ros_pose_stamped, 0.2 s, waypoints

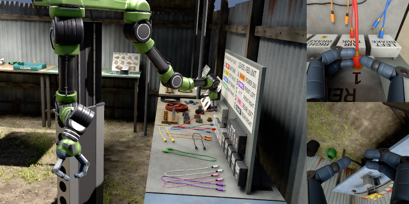R 368 -418 195, 26 -4 -97, 17 99 0, 24, tips 0 -21 130, 12 20 131, -12 20 130. L 224 875 184, 13 8 -99, -53 85 0, 6, tips 0 11 127, 12 -12 131, -12 -13 131. Base. Camera 1263 -1083 766, -61 76 -24, 77 64 5
right_pose: {position: {x: 0.3680, y: -0.4182, z: 0.1946}, orientation: {x: 0.086, y: 0.988, z: -0.011, w: 0.132}}
right_gripper: {position: 0.0240}
right_thumb: {thumb_x: 0.0000, thumb_y: -0.0210, thumb_z: 0.1296}
right_index: {index_x: 0.0115, index_y: 0.0199, index_z: 0.1305}
right_middle: {middle_x: -0.0115, middle_y: 0.0204, middle_z: 0.1305}
left_pose: {position: {x: 0.2244, y: 0.8755, z: 0.1835}, orientation: {x: -0.274, y: 0.959, z: 0.021, w: 0.071}}
left_gripper: {position: 0.0061}
left_thumb: {thumb_x: 0.0000, thumb_y: 0.0108, thumb_z: 0.1267}
left_index: {index_x: 0.0115, index_y: -0.0118, index_z: 0.1306}
left_middle: {middle_x: -0.0115, middle_y: -0.0130, middle_z: 0.1309}
base: {forward: 0.0000, left: 0.0000, turn_left: 0.000}

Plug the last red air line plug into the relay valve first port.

right_pose: {position: {x: 0.3696, y: -0.4176, z: 0.1942}, orientation: {x: 0.089, y: 0.987, z: -0.013, w: 0.131}}
right_gripper: {position: 0.0250}
right_thumb: {thumb_x: 0.0000, thumb_y: -0.0227, thumb_z: 0.1301}
right_index: {index_x: 0.0115, index_y: 0.0202, index_z: 0.1302}
right_middle: {middle_x: -0.0115, middle_y: 0.0213, middle_z: 0.1308}
left_pose: {position: {x: 0.2206, y: 0.8732, z: 0.1850}, orientation: {x: -0.274, y: 0.959, z: 0.020, w: 0.070}}
left_gripper: {position: 0.0000}
left_thumb: {thumb_x: 0.0000, thumb_y: -0.0050, thumb_z: 0.1158}
left_index: {index_x: 0.0115, index_y: 0.0027, index_z: 0.1222}
left_middle: {middle_x: -0.0115, middle_y: 0.0022, middle_z: 0.1223}
base: {forward: 0.0000, left: 0.0001, turn_left: 0.000}
